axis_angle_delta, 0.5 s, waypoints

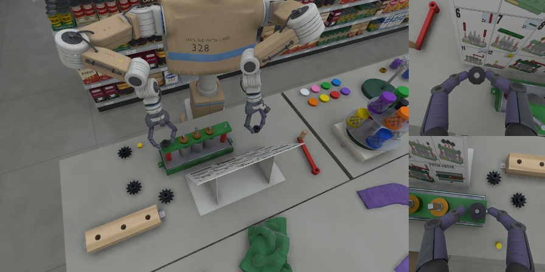R 409 -269 177, 46 12 -88, 26 -97 0, 42, tips 0 -29 146, 0 29 147. L 398 134 160, 40 16 -90, 38 -92 0, 30, tips 0 23 146, 0 -23 147. Base. Camera 885 -230 944, -52 14 -84, 20 98 3

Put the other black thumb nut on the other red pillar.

right position: 0.0 0.0 0.0; gripper: 4.2; thumb: 0.0 0.0 0.0; index: 0.0 0.0 0.0
left position: -2.2 -9.7 7.1; rotation: 0.00 -0.05 -1.00 33.6; gripper: 1.4; thumb: 0.0 -0.5 -0.1; index: 0.0 0.7 -0.2
base: 0.0 0.0 0.0
